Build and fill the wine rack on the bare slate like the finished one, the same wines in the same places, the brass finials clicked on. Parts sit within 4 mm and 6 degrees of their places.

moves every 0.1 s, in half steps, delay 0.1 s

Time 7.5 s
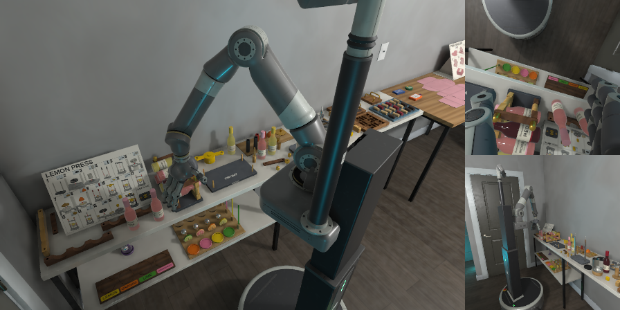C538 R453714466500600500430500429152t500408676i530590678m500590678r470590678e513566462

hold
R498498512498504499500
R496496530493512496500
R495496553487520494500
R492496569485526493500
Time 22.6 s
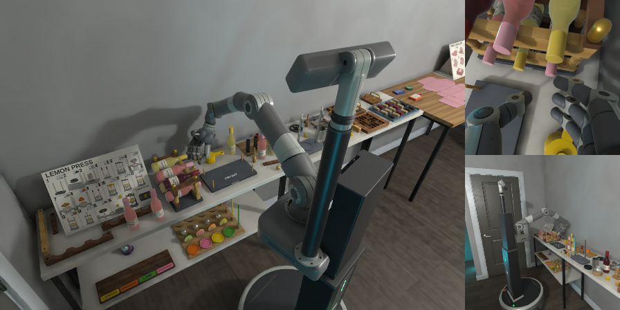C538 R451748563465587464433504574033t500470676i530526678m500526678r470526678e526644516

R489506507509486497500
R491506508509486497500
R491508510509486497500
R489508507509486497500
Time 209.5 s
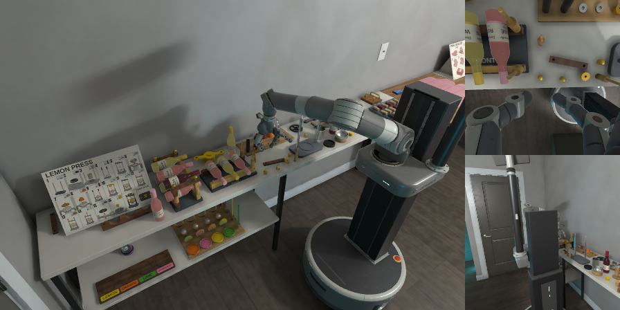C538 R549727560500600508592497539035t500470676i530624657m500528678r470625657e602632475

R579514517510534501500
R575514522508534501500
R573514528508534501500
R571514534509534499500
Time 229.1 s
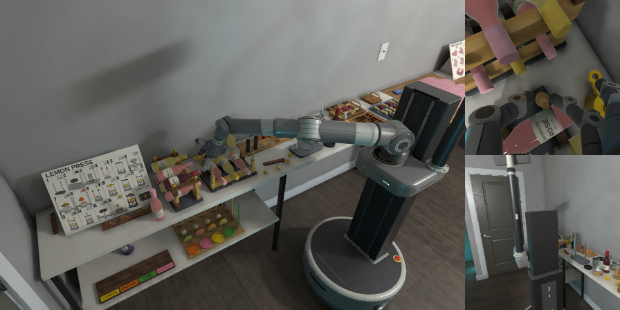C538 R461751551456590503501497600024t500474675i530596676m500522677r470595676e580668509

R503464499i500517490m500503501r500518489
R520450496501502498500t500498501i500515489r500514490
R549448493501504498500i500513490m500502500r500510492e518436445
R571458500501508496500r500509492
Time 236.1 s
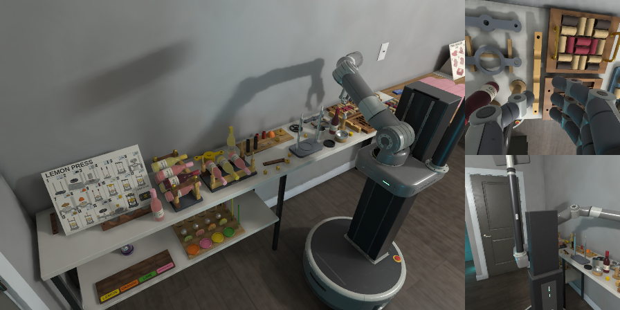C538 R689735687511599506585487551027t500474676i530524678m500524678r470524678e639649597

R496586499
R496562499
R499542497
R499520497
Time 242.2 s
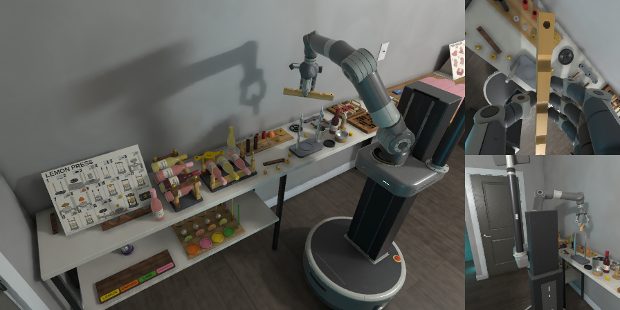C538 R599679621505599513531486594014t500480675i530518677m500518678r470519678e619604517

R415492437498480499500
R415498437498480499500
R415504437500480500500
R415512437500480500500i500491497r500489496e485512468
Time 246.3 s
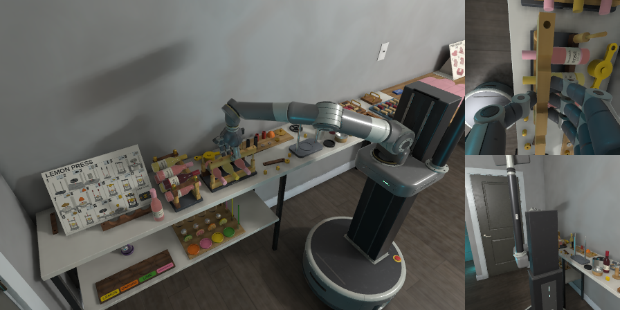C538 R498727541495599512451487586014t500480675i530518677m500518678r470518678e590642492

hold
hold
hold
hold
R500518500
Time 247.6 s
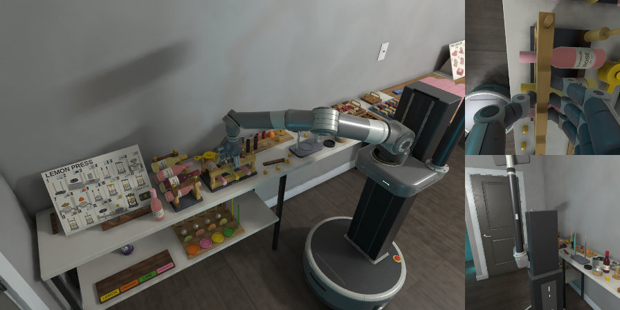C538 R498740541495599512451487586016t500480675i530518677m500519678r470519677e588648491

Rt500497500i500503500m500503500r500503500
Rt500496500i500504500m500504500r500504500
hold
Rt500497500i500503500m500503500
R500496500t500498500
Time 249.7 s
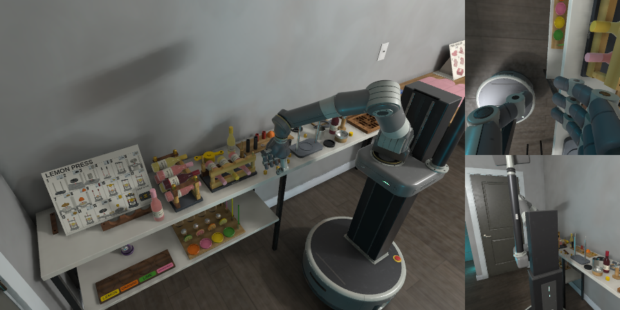C538 R552732524495600509450490586032t500471676i530527678m500527678r470527678e625613469

hold
hold
B501500500
B505500500
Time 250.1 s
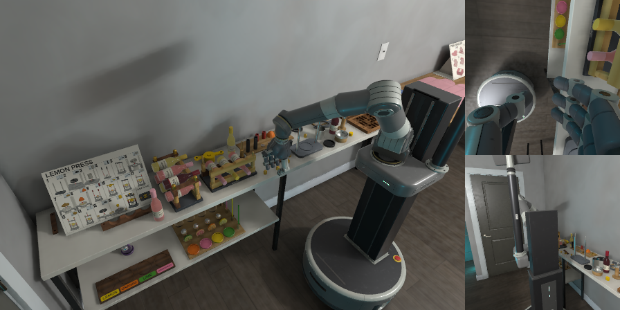C538 R553733523496600509450491586032t500471676i530527678m500527678r470527678e625613469

R500500500 B510500500
B515500500
B520500500
B525500500
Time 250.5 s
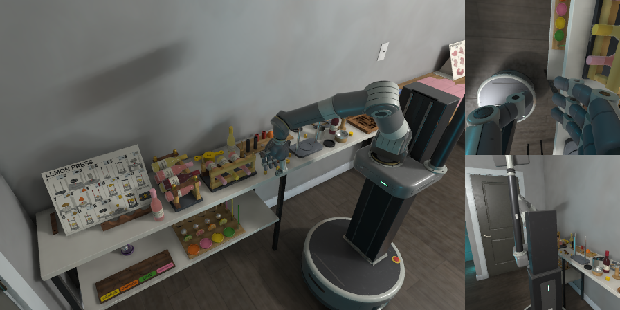C538 R549733521496600508450491586032t500471676i530527678m500527678r470527678e620612466

B530500500
B535500500
B539500500
B543500500
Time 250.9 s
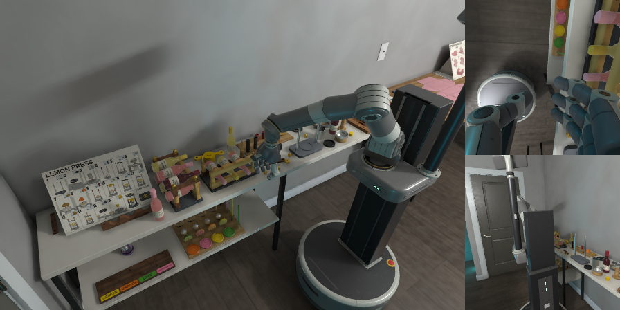C538 R539733515496600508450491586032t500471676i530527678m500527678r470527678e610612460

B547500500
B551500500
B555500500
B558500500
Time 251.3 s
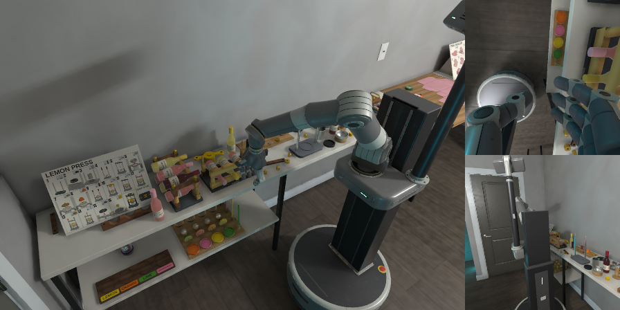C538 R521733504496600509450491586032t500471676i530527678m500527678r470527678e593612450

B561500500
B564500500
B566500500
B568500500
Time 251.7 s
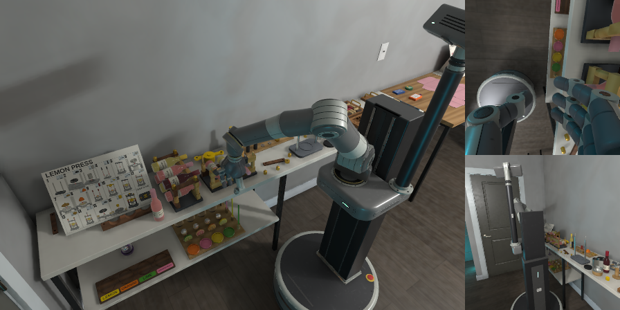C538 R497733491496600509450491586032t500471676i530527678m500527678r470527678e569613436

B570500500
B572500500
B573500500
B573500500
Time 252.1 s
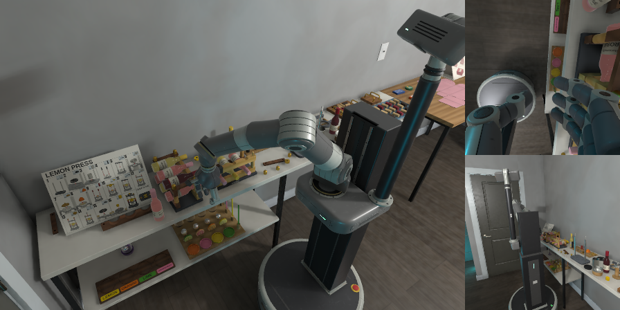C538 R471733475496600509450491586032t500471676i530527678m500527678r470527678e543613421

B573500500
B573500500
B572500500
B572500500
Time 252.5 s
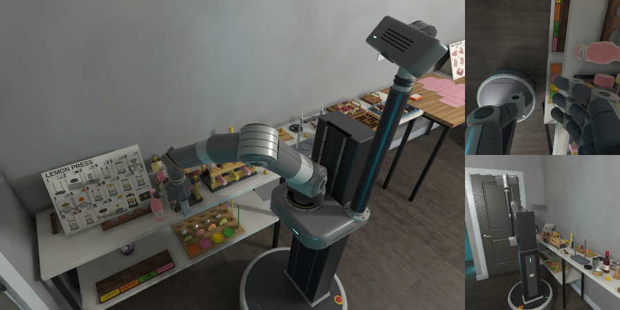C538 R439733457496600509450491586032t500471676i530527678m500527678r470527678e507613400

B571500501
B569500501
B567500500
B565500500
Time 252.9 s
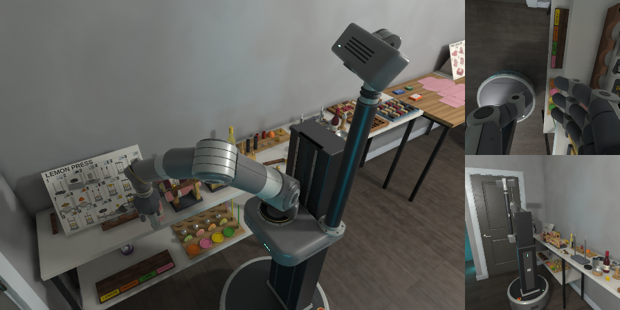C538 R415733443496600509450491586032t500471676i530527678m500527678r470527678e487613389

B562500500
B559500500
B556500500
B553500500
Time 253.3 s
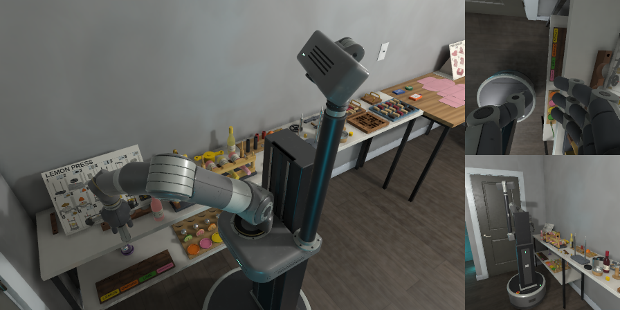C538 R391733429496600509450491586032t500471676i530527678m500527678r470527678e463613375

B549500500
B545500500
B541500500
B537500500
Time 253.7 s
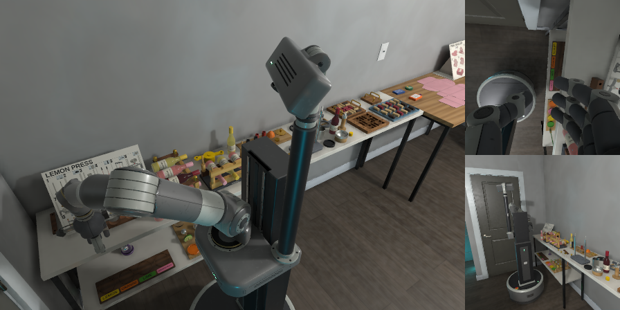C538 R372733418496600509450491586032t500471676i530527678m500527678r470527678e444613363

B532500500
B527500500
B522500500
B517500500
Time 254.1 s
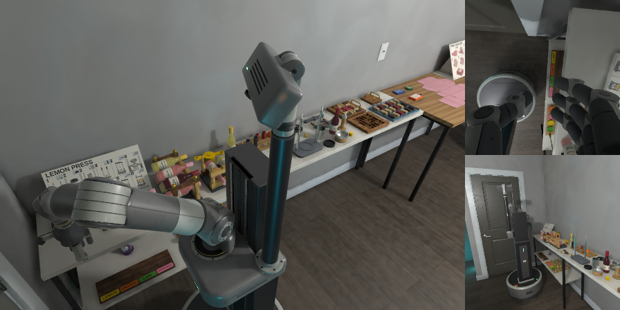C538 R358733410496600509450491586032t500471676i530527678m500527678r470527678e429613355

B512500500
B507500500
hold
hold
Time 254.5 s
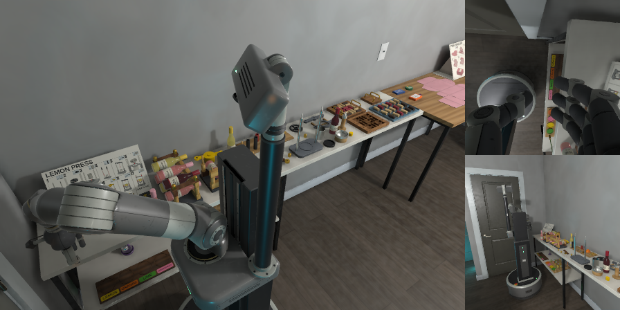C538 R354733407496600509450491586032t500471676i530527678m500527678r470527678e426613353

R505504523
R508512547
R511520569
R515524585498500499500
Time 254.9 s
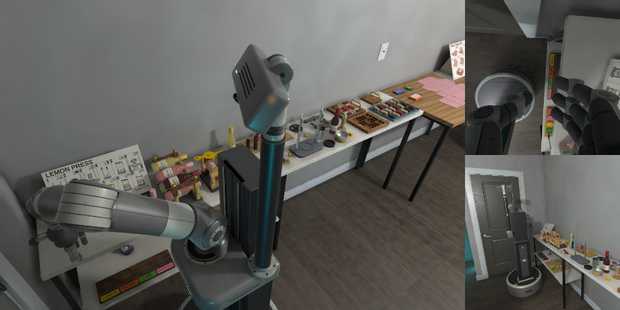C538 R356735414496600509450491586032t500471676i530527678m500527678r470527678e423613358

R516528592
R515528595
R516528593
R518526592
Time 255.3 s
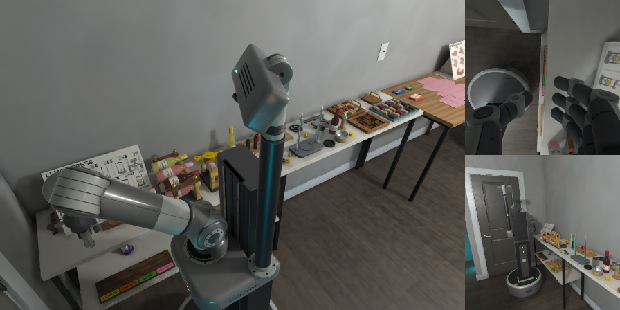C538 R359740432497600508450492586032t500471676i530527678m500527678r470527678e416614368

R518526594499502502500e461518561
R518528594
R516528593498500499500
R516526592
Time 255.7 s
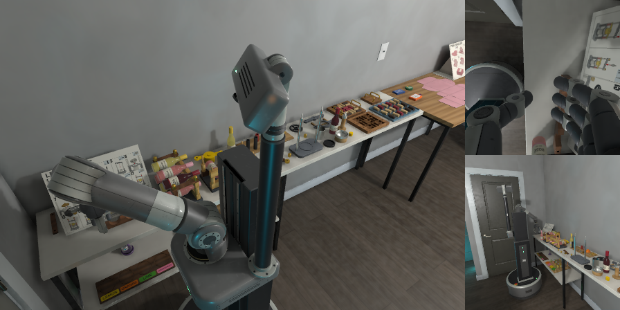C538 R363746453496600507451492587032t500471676i530527678m500527678r470527678e407617382

R513526582
R512526565
R507526538
R503524516
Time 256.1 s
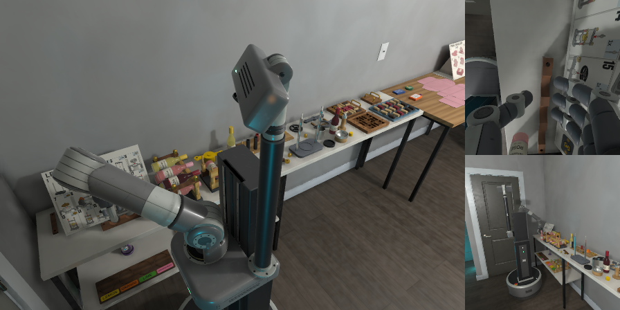C538 R366753471497600506450494587033t500471676i530527678m500527678r470527678e401623396

R501516503
hold
hold
hold
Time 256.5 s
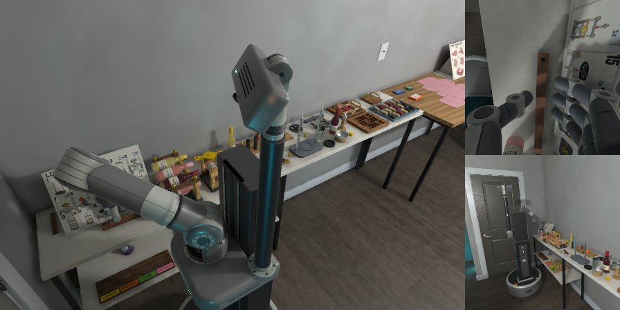C538 R366756473497600506450493587033t500471676i530527678m500527678r470527678e399625398

hold
hold
R498514499498500499500
R496530499
R498540499
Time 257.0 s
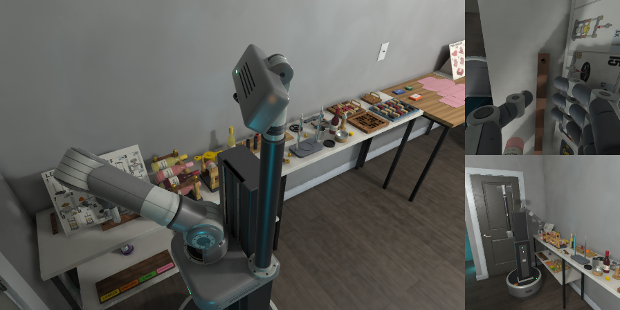C538 R366759473497600505450494587033t500471676i530527678m500527678r470527678e398627399

R500538500
R500530500
R498520499
R500510500
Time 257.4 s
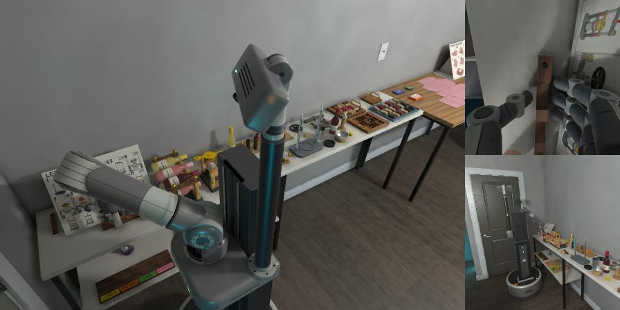C538 R366766472497600505450494587033t500471676i530527678m500527678r470527678e396630401

hold
hold
Rt500504500i500497500m500496500r500497500
R500500500t500511500i500489500m500488500r500489500
Rt500502500i500501500m500500501r500501500
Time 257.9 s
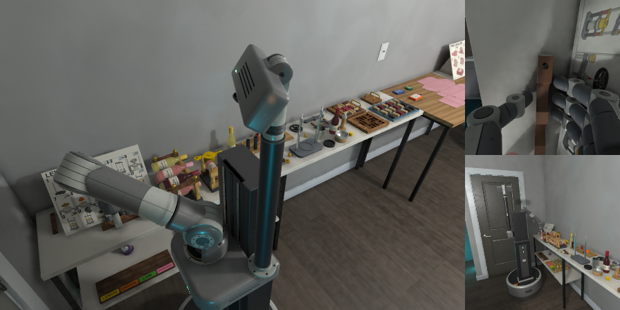C538 R366767473497600505450494587031t500472676i530526678m500526678r470526678e395630402

Rt500508498i500496499m500496499r500496499
Rt500520492i500490497m500490496r500489497
Rt500530486i500482495m500482494r500482495
Rt500529485i500483494m500483493r500483494
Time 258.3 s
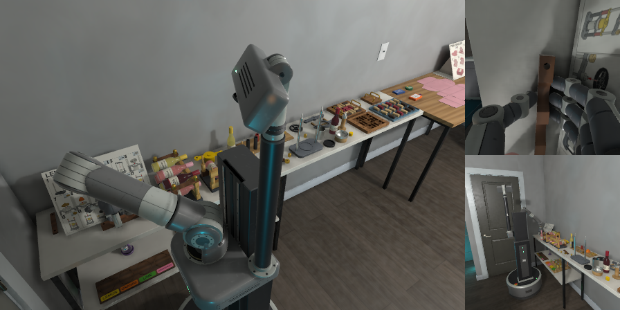C538 R366767473497600505450494587016t500481674i530520677m500520677r470520677e395631402

Ri500483494m500483494
R500496500
R500472500
R500446500e516474482
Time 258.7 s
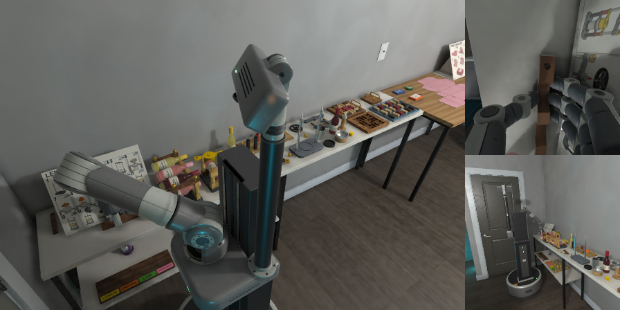C538 R366766473497600505450494587013t500482674i530519677m500519678r470519677e396629401

R500424500e524466476
R501414498e530460478
R500410500
R502410501
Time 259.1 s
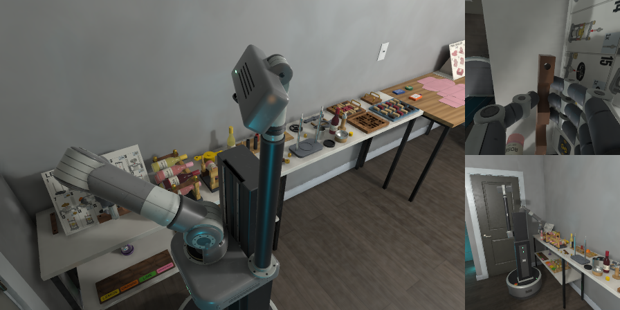C538 R366751473496600505450493587013t500482674i530519677m500519678r470519677e401623397

R502410501
R506410506
R521416519
R538424533
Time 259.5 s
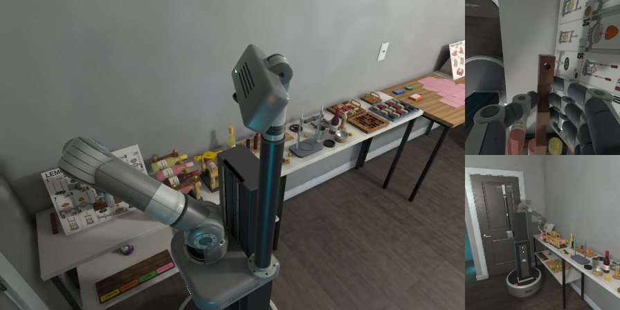C538 R367731473496600506450493587013t500482674i530519677m500519678r470519677e410613394

R559448551
R574472564e520484536
R582490571t500527487e512492542
R582498571
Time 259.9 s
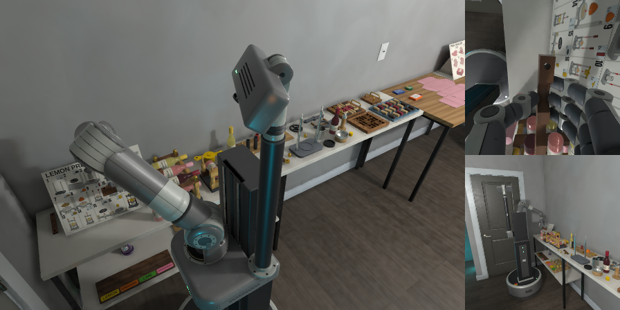C538 R379719484496600505450494587013t500482674i530519677m500519678r470519677e417606399

R584502572
R584502572
R582500571
R582500571
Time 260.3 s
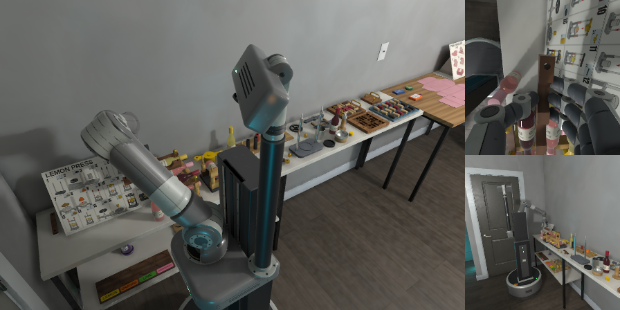C538 R397719499497600505450494587013t500482674i530519677m500519678r470519677e420605410

R584500572
R584500572e509510557
R582500571e509512557
R582502571e514514561
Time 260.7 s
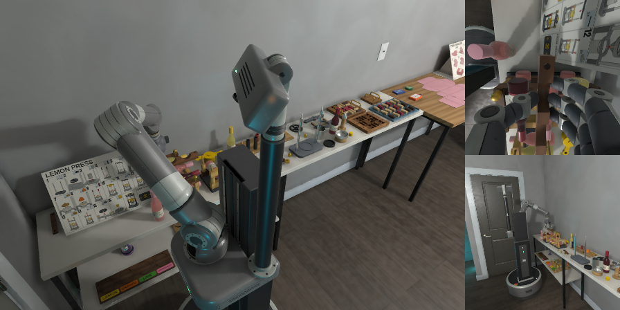C538 R416720515497600505450494587013t500482674i530519677m500519678r470519677e423606424

R584502572502498501500e518516562
R584500572
R582500571
R584500572
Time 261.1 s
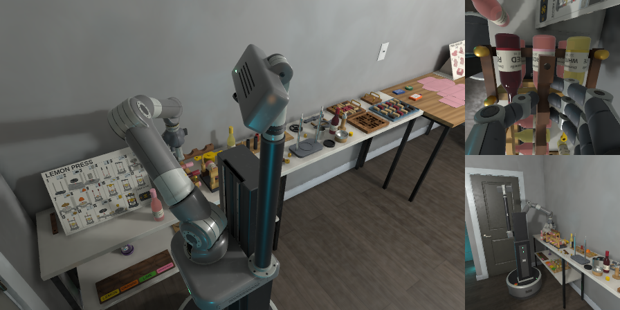C538 R437720533496600505449494586013t500482674i530519677m500519678r470519677e429611442

R584502572
R584500572503500499500
R582500571
R581502568
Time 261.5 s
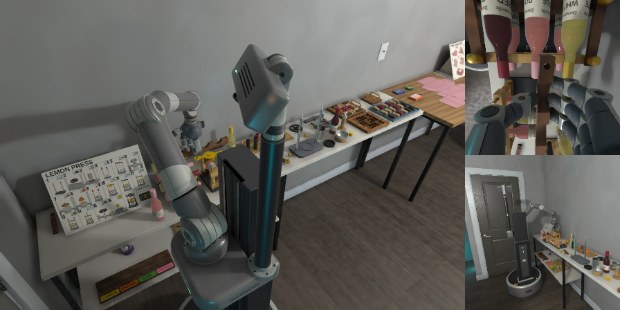C538 R455720549497600505449494586013t500482674i530519677m500519678r470519677e437617457

R576506563
R565510553e532536550
R538520531
R513526513
